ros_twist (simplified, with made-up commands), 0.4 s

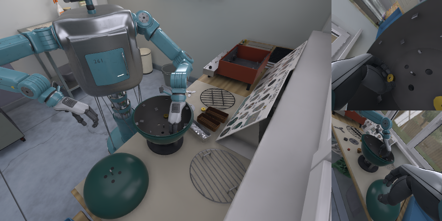R 479 -139 1003, 6 8 -99, 54 84 10, 33, tips 15 23 124, 23 71 125, 7 71 125. L 581 200 908, 5 5 -100, -85 53 -1, 25, tips 17 -28 124, 24 -67 124, 7 -68 124. Base. Camera 1033 8 1492, -69 23 -68, 36 93 -5

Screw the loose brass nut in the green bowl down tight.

right_twist: {linear: {x: 0.000, y: 0.000, z: 0.000}, angular: {x: 0.00, y: 0.00, z: 0.00}}
right_gripper: {position: 0.033}
right_thumb: {thumb_x: 0.000, thumb_y: 0.000, thumb_z: 0.000}
right_index: {index_x: 0.000, index_y: 0.000, index_z: 0.000}
right_middle: {middle_x: 0.000, middle_y: 0.000, middle_z: 0.000}
left_twist: {linear: {x: 0.002, y: -0.006, z: -0.015}, angular: {x: -0.13, y: -0.09, z: 2.08}}
left_gripper: {position: 0.023}
left_thumb: {thumb_x: -0.004, thumb_y: -0.003, thumb_z: 0.002}
left_index: {index_x: 0.000, index_y: -0.008, index_z: 0.003}
left_middle: {middle_x: 0.000, middle_y: 0.009, middle_z: 0.001}
cmd_vel: {linear: {x: 0.000, y: 0.000}, angular: {z: 0.000}}
